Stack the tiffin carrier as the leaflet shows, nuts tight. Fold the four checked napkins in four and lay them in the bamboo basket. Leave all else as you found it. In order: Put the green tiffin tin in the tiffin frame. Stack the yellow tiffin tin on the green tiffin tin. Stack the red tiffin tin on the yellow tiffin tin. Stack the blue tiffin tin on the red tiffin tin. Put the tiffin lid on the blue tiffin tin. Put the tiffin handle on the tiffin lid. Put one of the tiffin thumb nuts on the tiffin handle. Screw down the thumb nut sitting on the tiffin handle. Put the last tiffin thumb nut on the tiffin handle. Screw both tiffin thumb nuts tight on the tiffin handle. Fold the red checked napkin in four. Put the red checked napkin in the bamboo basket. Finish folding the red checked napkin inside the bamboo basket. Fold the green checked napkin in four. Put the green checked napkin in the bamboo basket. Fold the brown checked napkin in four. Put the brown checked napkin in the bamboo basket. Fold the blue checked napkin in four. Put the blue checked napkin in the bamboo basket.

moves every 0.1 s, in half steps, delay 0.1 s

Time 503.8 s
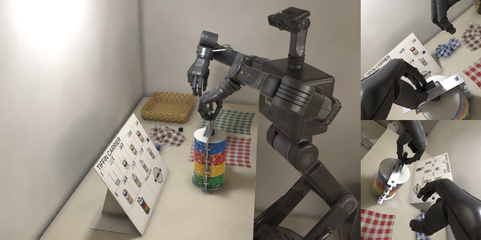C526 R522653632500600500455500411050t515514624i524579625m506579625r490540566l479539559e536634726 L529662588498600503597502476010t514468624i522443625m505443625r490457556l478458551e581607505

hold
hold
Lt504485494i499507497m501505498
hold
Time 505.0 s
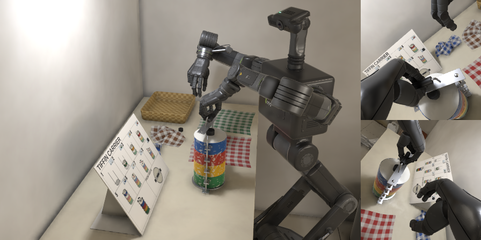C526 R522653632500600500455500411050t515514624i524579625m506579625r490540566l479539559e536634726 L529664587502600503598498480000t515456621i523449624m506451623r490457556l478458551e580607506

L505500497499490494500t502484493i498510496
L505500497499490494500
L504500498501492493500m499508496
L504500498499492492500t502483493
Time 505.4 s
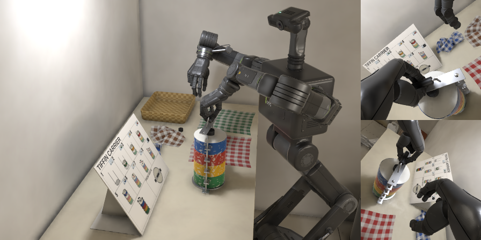C526 R522653632500600500455500411050t515514624i524579625m506579625r490540566l479539559e536634726 L530665587506600503599494486000t516456621i524450624m507451623r490457556l478458551e579606507

L504500498498492493500
L504500498499492494500t502482492i497510496
L504500498500494497500
Li496511496m498508496
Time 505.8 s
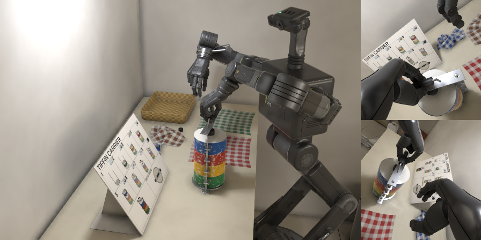C526 R522653632500600500455500411050t515514624i524579625m506579625r490540566l479539559e536634726 L531665586510599502599490491000t516456622i525449624m508451623r490457556l478458551e578605509

hold
Lt502481492i496511495
Lm497509496
hold
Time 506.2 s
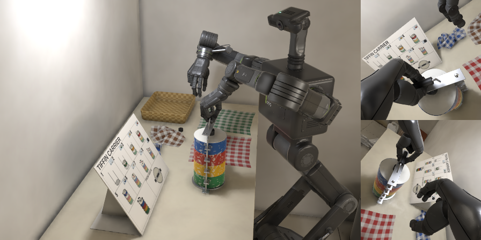C526 R522653632500600500455500411050t515514624i524579625m506579625r490540566l479539559e536634726 L531665586510599502599490492000t516457622i523449625m507451623r490457556l478458551e578605509

hold
L503500497501496498500m501507496
L505500497503494500500i497513495
L505502497502494501500
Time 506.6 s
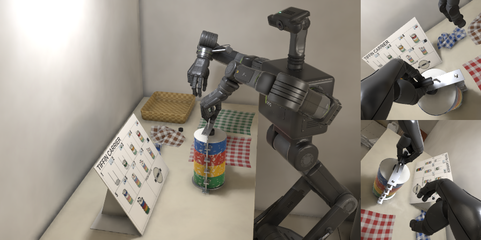C526 R522653632500600500455500411050t515514624i524579625m506579625r490540566l479539559e536634726 L531665586511599503599489493000t515455622i523448625m505454623r490457556l478458551e578605509

L505500497502496501500i497513494
L504500498500498500500i497514493
hold
Li497513494
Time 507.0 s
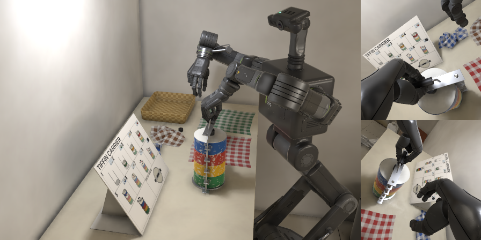C526 R522653632500600500455500411050t515514624i524579625m506579625r490540566l479539559e536634726 L531666586510599504599490495000t516455622i524449624m505454623r490457556l478458551e578605509

Lt503481491
hold
L501496498
hold
L498496499
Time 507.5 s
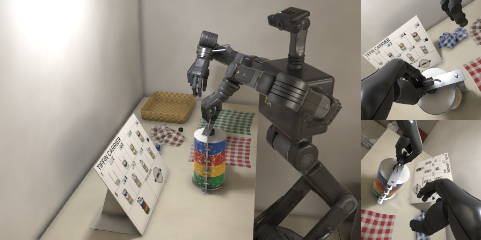C526 R522653632500600500455500411050t515514624i524579625m506579625r490540566l479539559e536634726 L531666586510599504599490495000t516455622i525449624m505454623r490457556l478458551e578605509

L498496499
L498494499
L498494499
L498494499
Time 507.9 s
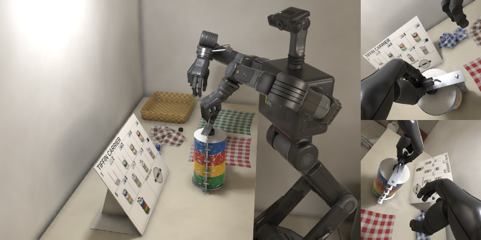C526 R522653632500600500455500411050t515514624i524579625m506579625r490540566l479539559e536634726 L531665586510599504599490495000t516455622i525449624m505454623r490457556l478458551e578605509

L498496499
L498496499t503481491
L500496500
hold
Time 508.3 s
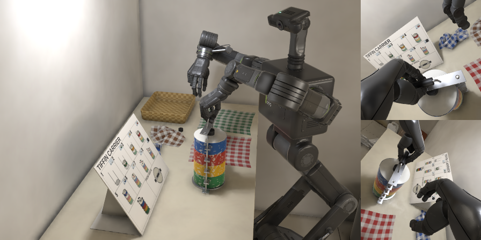C526 R522653632500600500455500411050t515514624i524579625m506579625r490540566l479539559e536634726 L530665586510599504599490495000t516455622i525449624m505454623r490457556l478458551e578605509

Lt504481491
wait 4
L501498496
hold
hold
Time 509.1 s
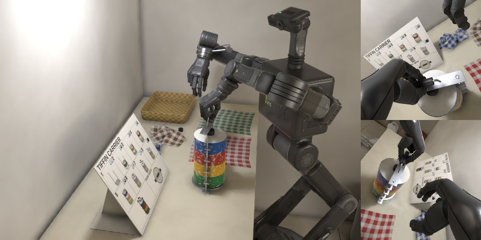C526 R522653632500600500455500411050t515514624i524579625m506579625r490540566l479539559e536634726 L530665586510599504599490495000t516455622i525449624m505454623r490457556l478458551e578605509

hold
L503498500500498497500t504481491e501492506
L503498500498498496500
L503496500498496493500
L501496498499496492500
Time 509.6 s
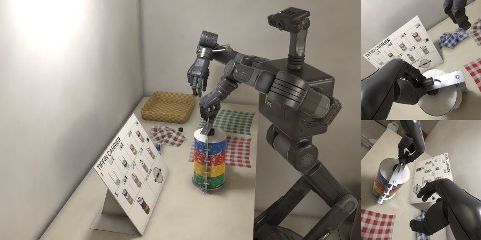C526 R522653632500600500455500411050t515514624i524579625m506579625r490540566l479539559e536634726 L530665586512599503599488496000t516455622i525449624m505454623r490457556l478458551e578604510

L501496498498496490500
L501498498498496490500
L503498500498494490500t505481491
L503498500498494490500
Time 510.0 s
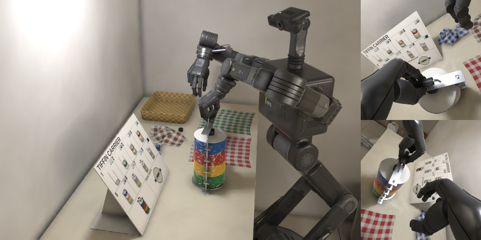C526 R522653632500600500455500411050t515514624i524579625m506579625r490540566l479539559e536634726 L530664586519598502598481499000t516455622i525449625m505454623r490457556l478458551e576603512

L503498500498496490500
L501496498498496490500i495513494
L501498498498496490500m500506496
L501498498498494490500
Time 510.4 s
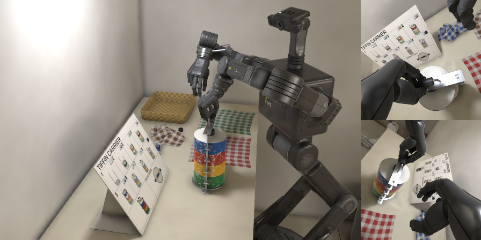C526 R522653632500600500455500411050t515514624i524579625m506579625r490540566l479539559e536634726 L531664586525597501597475503000t517455622i524449625m505454623r490457556l478458551e575603514

L503498500498496493500
L501498498499496494500
hold
hold
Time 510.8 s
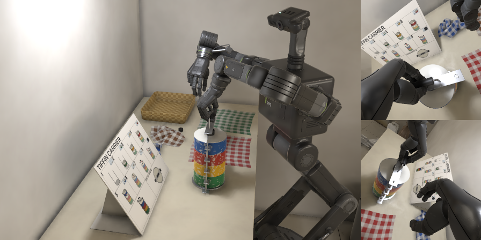C526 R522653632500600500455500411050t515514624i524579625m506579625r490540566l479539559e536634726 L531664587530595501595470506000t517455622i524448625m506455622r490457556l478458551e573603515

hold
Lt505480490
L503500497502502501500
L503500497503502500500
L503502497506502499500
L501502498506502499500
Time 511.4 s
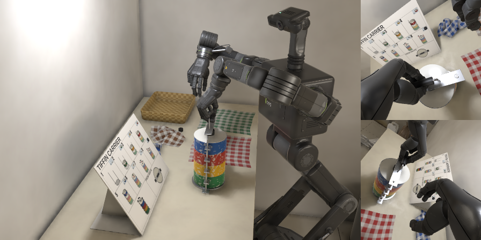C526 R522653632500600500455500411050t515514624i524579625m506579625r490540566l479539559e536634726 L531665586530595502595469505000t517455622i524448625m506455622r490457556l478458551e574604514

L501502498506502499500
L501502498
L503500497503500500500
hold
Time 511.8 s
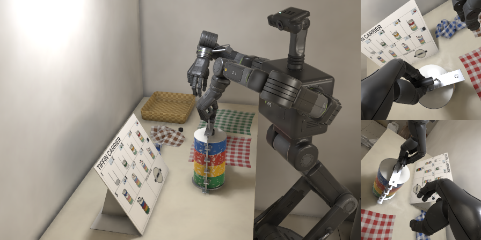C526 R522653632500600500455500411050t515514624i524579625m506579625r490540566l479539559e536634726 L531666586531595505595469503000t517455622i524448625m506455622r490457556l478458551e574605513

hold
L503498500m499505497
hold
hold
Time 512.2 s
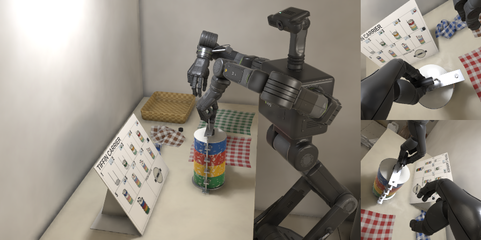C526 R522653632500600500455500411050t515514624i524579625m506579625r490540566l479539559e536634726 L531666586531595505595469503000t517454622i524448625m505455622r490457556l478458551e574605513

Lm501504498
L503500497503500500500m502503499
L501502496504500498500
L501502496506500499500m500504498
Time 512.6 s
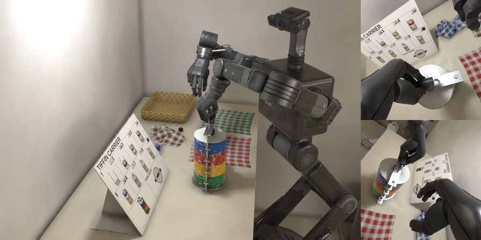C526 R522653632500600500455500411050t515514624i524579625m506579625r490540566l479539559e536634726 L531666586531595506595468503000t517454622i524448625m506455622r490457556l478458551e574606512

L501502496506500499500m499505497
L503502497i496515494
L503502497504500498500
hold
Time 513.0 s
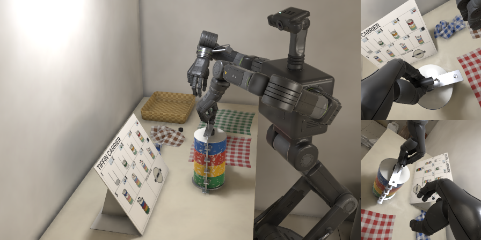C526 R522653632500600500455500411050t515514624i524579625m506579625r490540566l479539559e536634726 L531667586532594509595468502000t518454622i526448625m506456622r490457556l478458551e574607511

Li493515493
Li492515493
hold
Li491515493
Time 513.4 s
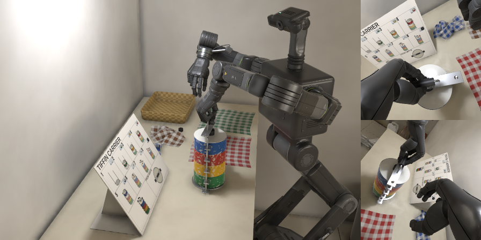C526 R522653632500600500455500411050t515514624i524579625m506579625r490540566l479539559e536634726 L531667586532594510594467502000t518454622i528450625m506456622r490457556l478458551e574608511

hold
Lt504481491
L501496498m499503499
L502494501498500499500i491516492
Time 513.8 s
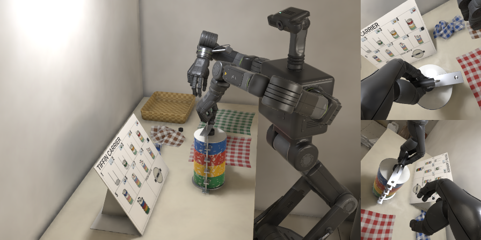C526 R522653632500600500455500411050t515514624i524579625m506579625r490540566l479539559e536634726 L530667586532594510594467502000t518454621i528450625m506456622r490457556l478458551e574608511

L502494501497498497500t505481491
L502494501497496497500
L501494498498494499500i494516492m501502498
L503496497501494498500
